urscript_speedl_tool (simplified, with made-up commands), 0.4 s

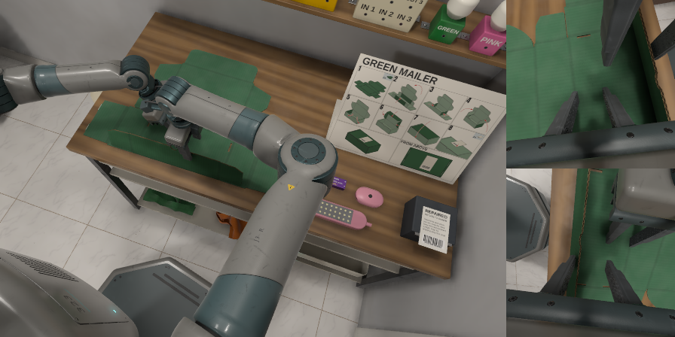R -137 863 455, 2 100 5, 31 -6 95, 61. L -163 921 539, 42 90 -13, -32 1 -95, 49. Base. Camera 1659, 4 91 41, 100 -5 0

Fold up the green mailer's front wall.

right: speedl(in_tool([0.001, 0.040, 0.045, 0.00, -0.01, -0.01]), a=5)
right: rq_move(135)
left: speedl(in_tool([0.000, 0.000, 0.000, 0.00, 0.00, 0.00]), a=5)
left: rq_move(154)
set_base([0.000, 0.000, 0.000])
